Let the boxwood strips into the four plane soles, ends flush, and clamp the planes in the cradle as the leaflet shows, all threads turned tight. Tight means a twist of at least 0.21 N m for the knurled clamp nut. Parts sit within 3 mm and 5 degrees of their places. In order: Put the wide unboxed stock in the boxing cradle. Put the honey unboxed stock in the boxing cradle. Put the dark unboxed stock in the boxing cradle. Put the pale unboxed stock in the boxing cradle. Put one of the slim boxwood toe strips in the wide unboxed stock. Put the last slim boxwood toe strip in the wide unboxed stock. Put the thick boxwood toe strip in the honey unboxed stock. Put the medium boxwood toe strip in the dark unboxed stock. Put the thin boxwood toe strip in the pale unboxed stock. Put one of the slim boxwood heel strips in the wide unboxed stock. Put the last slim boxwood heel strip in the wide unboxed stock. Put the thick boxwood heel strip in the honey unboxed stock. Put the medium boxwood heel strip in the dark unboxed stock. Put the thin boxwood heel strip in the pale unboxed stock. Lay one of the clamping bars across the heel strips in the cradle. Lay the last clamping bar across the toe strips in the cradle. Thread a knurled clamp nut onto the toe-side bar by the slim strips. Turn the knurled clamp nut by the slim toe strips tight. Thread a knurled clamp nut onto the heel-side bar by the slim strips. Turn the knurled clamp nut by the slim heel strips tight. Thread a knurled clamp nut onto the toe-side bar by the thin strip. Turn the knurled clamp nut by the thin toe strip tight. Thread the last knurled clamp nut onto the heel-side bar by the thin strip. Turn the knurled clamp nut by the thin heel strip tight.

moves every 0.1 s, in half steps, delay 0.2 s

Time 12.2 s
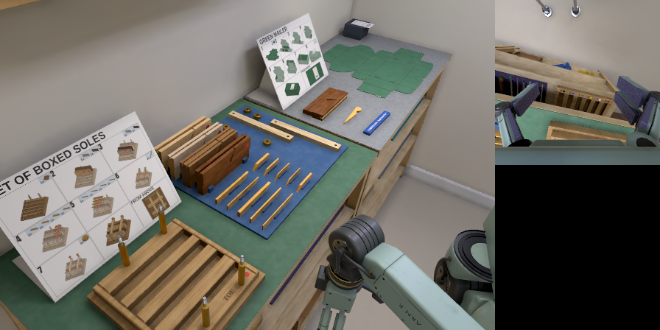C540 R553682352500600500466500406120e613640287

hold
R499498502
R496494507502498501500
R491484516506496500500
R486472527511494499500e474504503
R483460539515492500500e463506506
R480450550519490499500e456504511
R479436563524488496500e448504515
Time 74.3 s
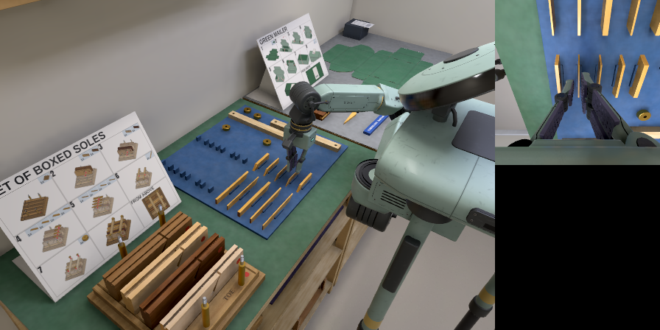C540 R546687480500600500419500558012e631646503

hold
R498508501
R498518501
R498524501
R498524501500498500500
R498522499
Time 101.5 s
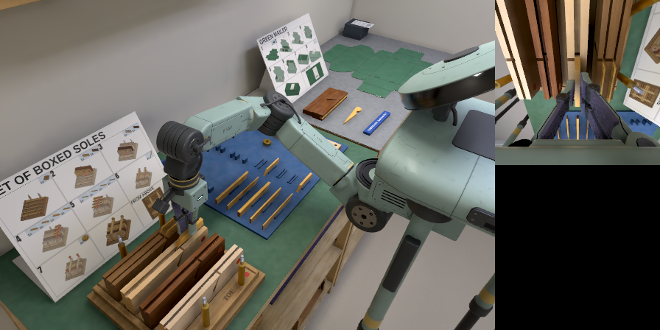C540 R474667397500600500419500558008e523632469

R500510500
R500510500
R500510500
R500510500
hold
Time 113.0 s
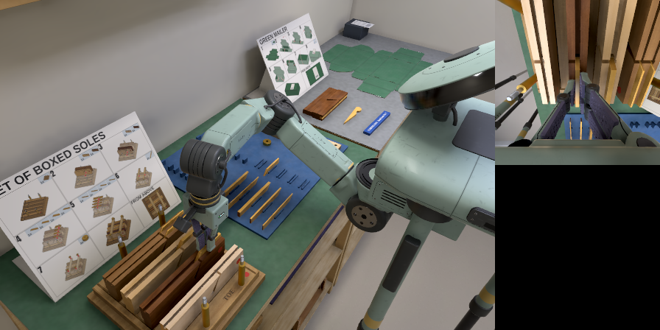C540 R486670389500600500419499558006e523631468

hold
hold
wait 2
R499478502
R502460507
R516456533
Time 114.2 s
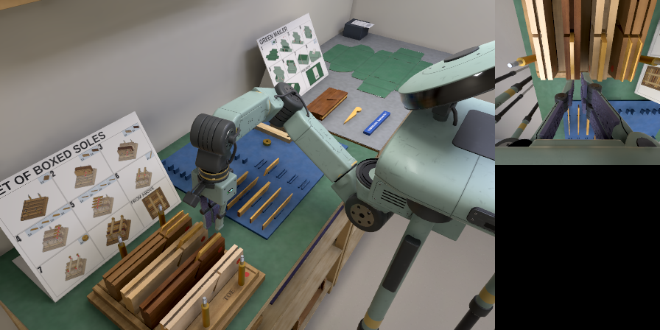C540 R490663401499600500419499558014e531629477

R540522602
R541522600
R543524601e585532567
R543524601e598520558
R541522599e607510548
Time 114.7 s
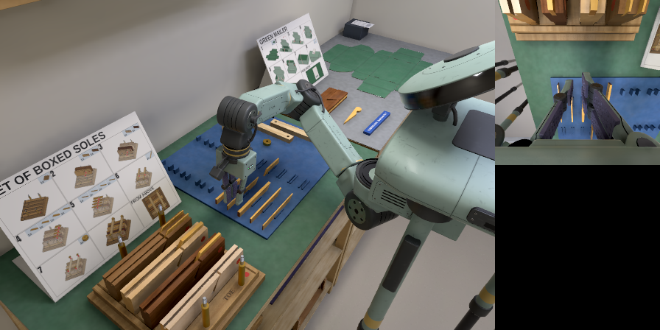C540 R501668427499600500419499558015e548638498

R541522600e611510541
R541520600e612508531
R541520600501500498500e614504521
R541522600e616496509
R541522600e607504505
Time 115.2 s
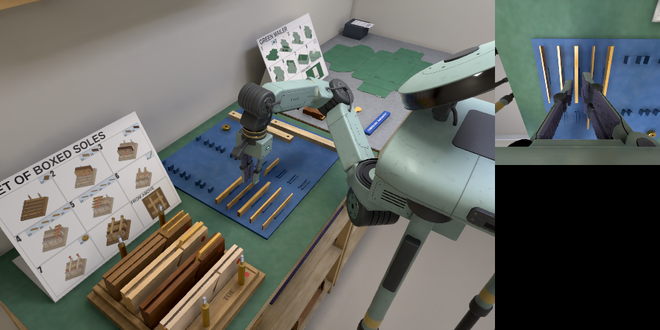C540 R512674453499600500419499558015e576642510

R540520596e599500496
R540520596e588510495
R538518589e574512494
R531518577e563502489
R522524554e544498489
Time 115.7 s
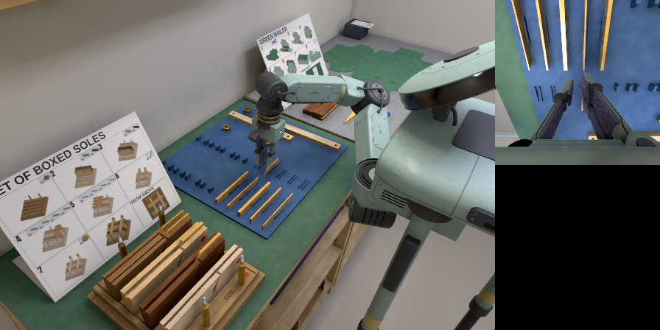C540 R523679479499600500418500558015e604644511

R514530533e528510497
R506528514e512512501
R501520504
R500510500500500500500
hold
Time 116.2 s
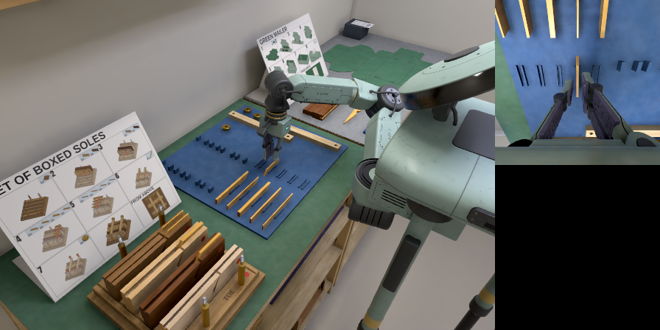C540 R528686492500600500418500558015e615646510

hold
hold
hold
R500514500
R501528502
R501534502501498498500
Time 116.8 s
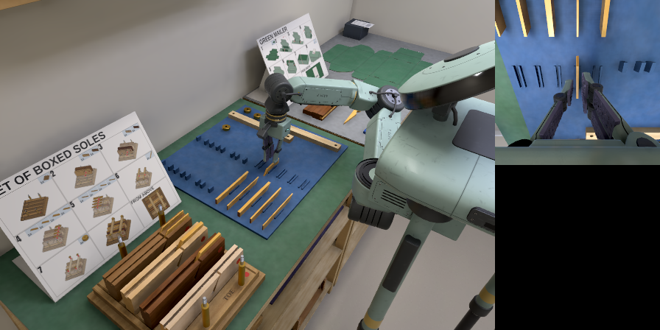C540 R528687492500600500418500558015e615647510

R502532501
R500520500
hold
hold
R500500500500500500486
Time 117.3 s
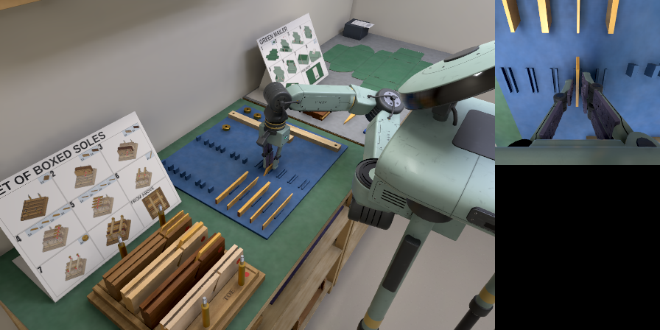C540 R528694493500600500418500557015e615650511

hold
hold
hold
hold
hold
hold
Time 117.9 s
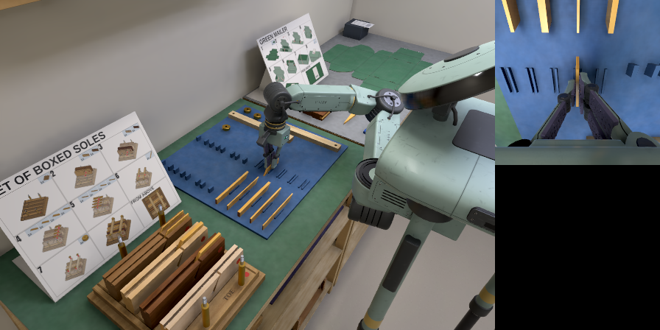C540 R528695493500600500418500557005e615650511

hold
R499478498
R499454496
R496432484
R490418468
R483426441
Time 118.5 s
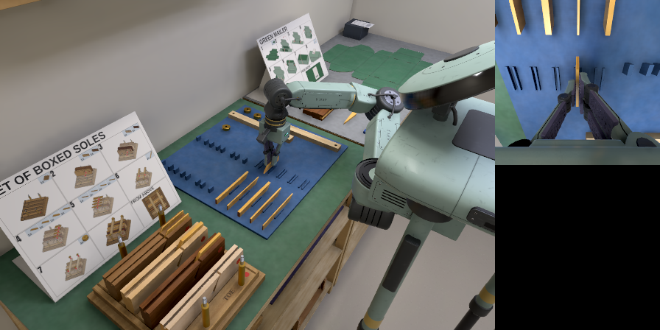C540 R528690492500600500418500557004e615648511

R477444419500500500500
R474466406
R472478399
R471486394e432468491
R471488394e416486497
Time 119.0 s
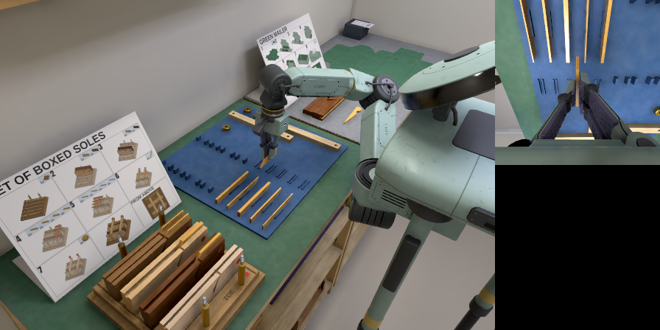C540 R524673476500600501418500557004e605635508

R471488394e400502501
R472488399e403496492
R471488396e397494484
R471486396e390500478
R470488398e388502469
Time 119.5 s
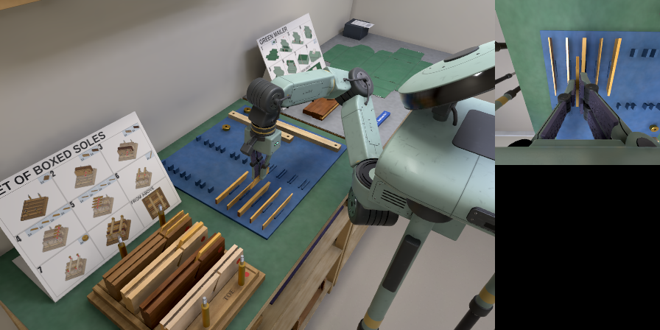C540 R516670449500600501418500557004e583630506

R471488396e385506460
R471486396e394496448
R472486399e400498441
R471486394e405494430
R471488396e406504426
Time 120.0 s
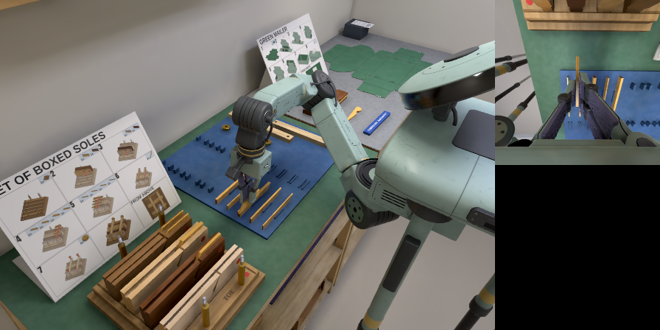C540 R509666422501600501418500557004e553629496

R471488396e419496419
R473488401e427500418
R476488408e435506420
R478492421e451504430
R484506444e470500452
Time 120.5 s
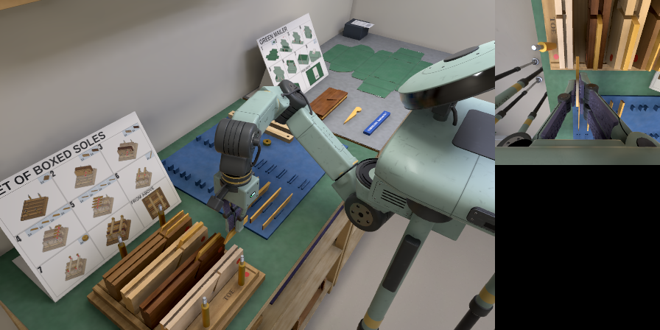C540 R501663395501600501418500557004e530628475

R491518464
R494522486
R497518497
R499510502
hold
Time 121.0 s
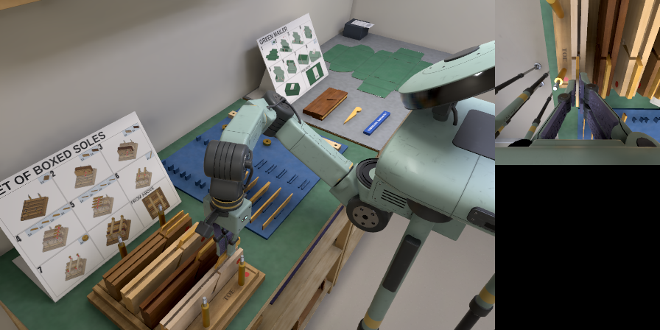C540 R498665381500600500418500557004e522630464

hold
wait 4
R500502500
R500506500499502502500
R500510500
R500510500
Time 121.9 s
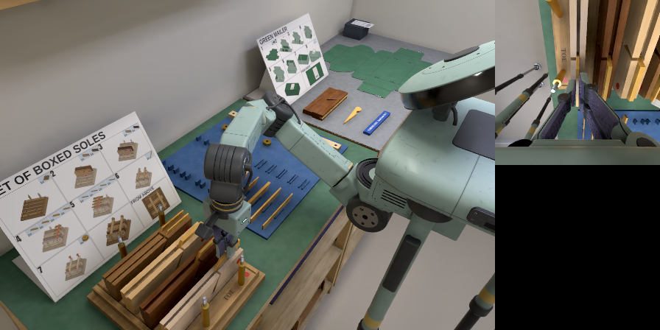C540 R497666381500600500418500557004e522630464

R500510500
R500510500
R500510500
R500510500
R500510500
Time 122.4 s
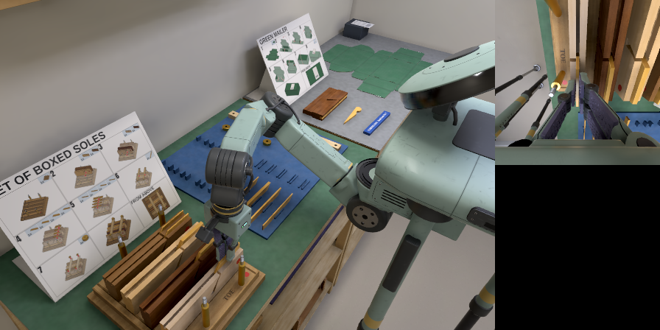C540 R498669381500600500419500558004e522631465

R500510500
R500508500
hold
R500500500
hold
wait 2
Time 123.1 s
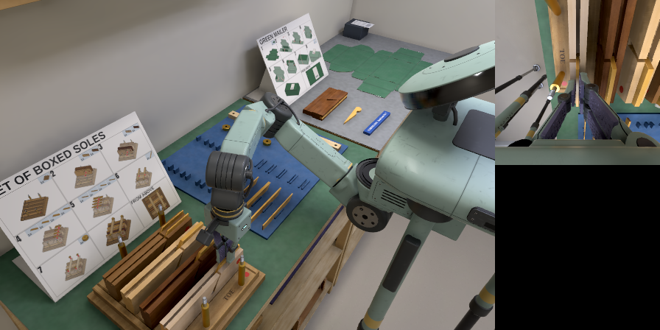C540 R498671381499600500419500558004e522632465

hold
hold
R500500500500500500510
R500500500500500500503
hold
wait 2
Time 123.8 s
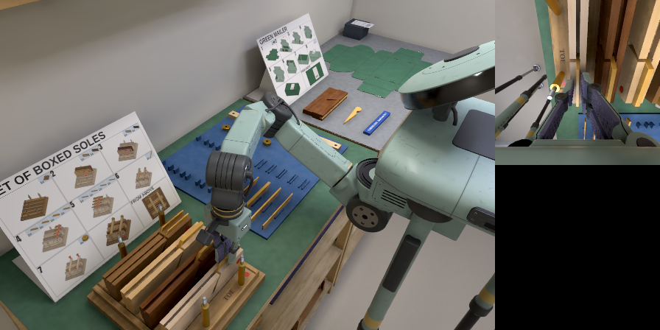C540 R498671381500600500419500558010e522632465

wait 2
R500480500
R503462505
R517460530
R532472559500500500504
R542494580
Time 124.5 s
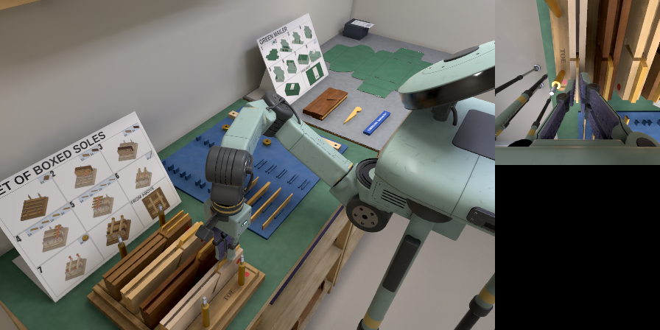C540 R498667381499600500419500558008e522630465

R549514586
R550526589
R550528589
R550528591e553546577
R550526589e573534574
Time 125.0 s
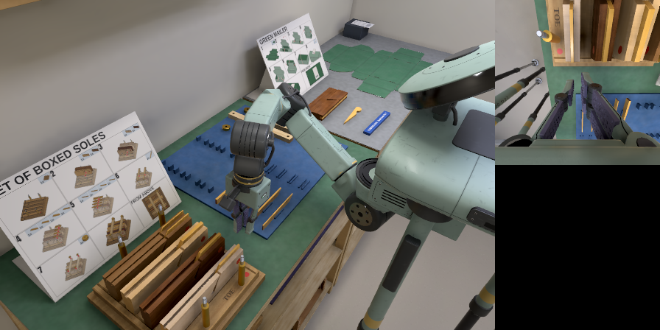C540 R508666401499600499419499558012e534633483

R550528589e592522571
R550528589e608516567
R550528591e618514560
R548528588e630508548
R542532572e613510533
